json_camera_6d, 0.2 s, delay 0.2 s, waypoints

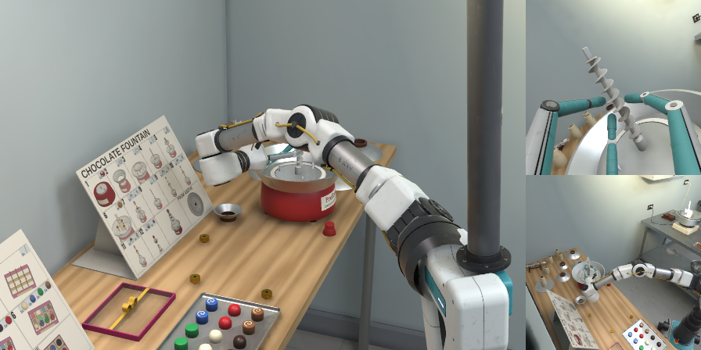R 89 -94 2308, 70 -28 65, 35 94 2, 31, tips 0 -21 199, 24 13 201, -16 6 198. Base. Camera 1078, 0 -91 -42
{"arm": {"position": [0.089, -0.094, 2.308], "rotation": [0.618, -0.216, -0.756, 0.354, 0.935, 0.022], "gripper": 0.031, "thumb": [0.000, -0.021, 0.199], "index": [0.024, 0.013, 0.201], "middle": [-0.016, 0.006, 0.198]}, "base": [0.000, 0.000, 0.000]}

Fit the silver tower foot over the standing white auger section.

{"arm": {"position": [0.089, -0.095, 2.307], "rotation": [0.619, -0.223, -0.753, 0.365, 0.931, 0.024], "gripper": 0.055, "thumb": [0.000, -0.034, 0.199], "index": [0.032, 0.019, 0.200], "middle": [-0.030, 0.016, 0.199]}, "base": [0.000, 0.000, 0.000]}
